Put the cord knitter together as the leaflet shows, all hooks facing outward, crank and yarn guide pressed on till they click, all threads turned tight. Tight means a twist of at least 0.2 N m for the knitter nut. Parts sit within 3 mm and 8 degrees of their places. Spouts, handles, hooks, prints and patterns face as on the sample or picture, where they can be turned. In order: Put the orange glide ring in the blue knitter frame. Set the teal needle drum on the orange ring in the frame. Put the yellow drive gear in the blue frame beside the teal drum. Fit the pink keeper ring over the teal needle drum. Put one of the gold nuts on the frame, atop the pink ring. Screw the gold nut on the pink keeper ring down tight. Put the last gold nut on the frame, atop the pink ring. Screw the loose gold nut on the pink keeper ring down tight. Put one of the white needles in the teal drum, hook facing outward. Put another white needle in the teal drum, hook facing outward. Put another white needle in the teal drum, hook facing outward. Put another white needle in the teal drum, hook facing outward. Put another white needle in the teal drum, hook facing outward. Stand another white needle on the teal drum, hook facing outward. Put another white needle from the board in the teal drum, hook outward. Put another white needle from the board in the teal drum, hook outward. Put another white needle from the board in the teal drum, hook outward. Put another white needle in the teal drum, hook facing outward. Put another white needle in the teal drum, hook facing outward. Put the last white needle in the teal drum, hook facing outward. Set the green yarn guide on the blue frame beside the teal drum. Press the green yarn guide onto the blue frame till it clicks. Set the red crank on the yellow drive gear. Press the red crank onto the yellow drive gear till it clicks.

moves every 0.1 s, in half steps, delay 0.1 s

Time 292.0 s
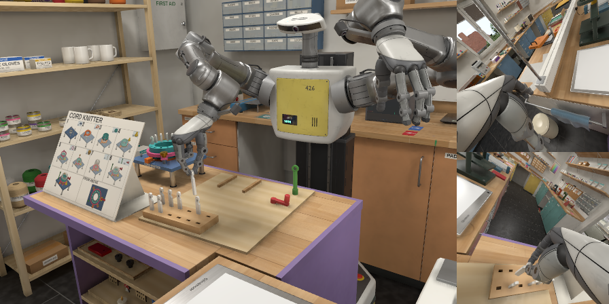C517 R473582498498600495408497462000t517542633i518559635m507548568r489546561e474510593 L582539442500600500485500599104t509510633i525388635m507387635r489387631e650525508

R483448574501592496500e529482492
R483448574501592496500
R482450576501592496500
R482450576500592494500e507496498
R482460576500592494500e503496500
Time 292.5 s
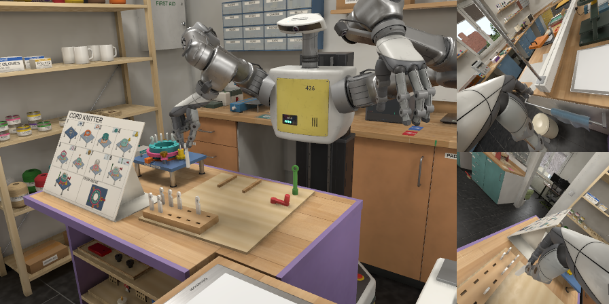C517 R469569517498600494410501544000t517542633i518559635m507548568r489546561e479504593 L582539442500600500485500599104t509510633i525388635m506387635r489387631e650525508

R483468574501592496500e499496504
R482480576501592493500e479504511
R482492576501592493500e464510521
R479500576501592493500e455510532
R480500577501592493500e445508545
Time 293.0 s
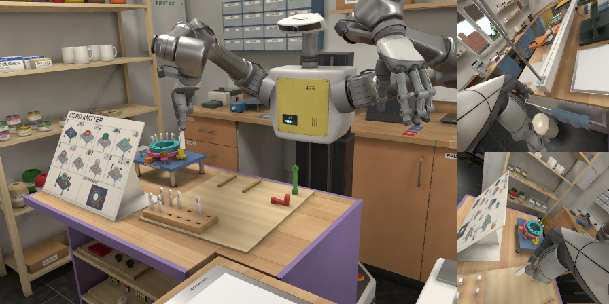C517 R464562536499600494474505596000t517542633i518559635m507548568r489546561e474501599 L582539442500600500485500599104t509510633i525388635m506387635r489387631e650525508

R482500576501592493500e437508559
R482500576500592492500e427512574
R482500576500592492500
R480500577500592492500
R480500577500592492500
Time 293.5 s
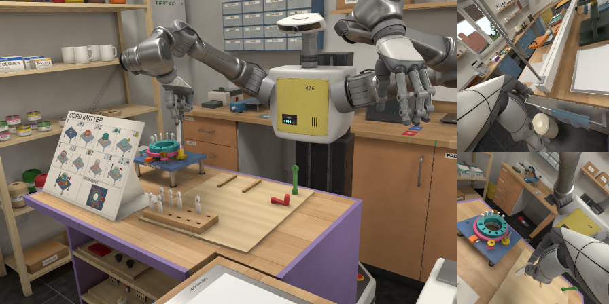C517 R460562556499600494555505583000t517542633i518559635m507548568r489546561e457501618 L582539442500600500485500599104t509510633i525388635m506387635r489387631e650524508

R483500577500592492500
R483500577500594492500e450516636
R482498576500592492500e458526643
R482500576500592492500e468536650
R483500574500592492500e482538652
